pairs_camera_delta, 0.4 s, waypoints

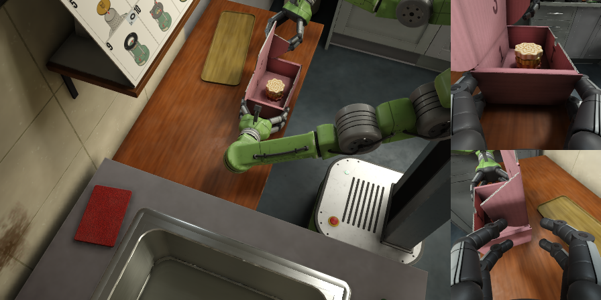R 170 -349 1280, -54 83 11, -77 -55 33, 47, tips 18 -34 147, 18 29 146, -18 29 146, -18 -29 146. L 124 -129 1234, 35 -59 73, 93 31 -19, 114, tips 19 66 147, 18 -64 147, -18 -64 148, -18 65 148. Base. Camera 1831, 0 -53 -85

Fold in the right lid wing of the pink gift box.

R: position x=-25 y=+20 z=-24 rotation rx=-0.1 ry=-4.0 rz=-6.8 grip=+8 thumb thumb_x=+1 thumb_y=-6 thumb_z=+1 index index_x=+0 index_y=+2 index_z=+0 middle middle_x=+0 middle_y=+2 middle_z=+0 ring ring_x=+0 ring_y=-2 ring_z=+0 | L: position x=-1 y=-1 z=+1 rotation rx=-0.1 ry=+0.0 rz=-0.4 grip=-15 thumb thumb_x=+0 thumb_y=-25 thumb_z=+4 index index_x=-1 index_y=+46 index_z=+1 middle middle_x=-1 middle_y=+39 middle_z=+1 ring ring_x=-1 ring_y=-39 ring_z=+2
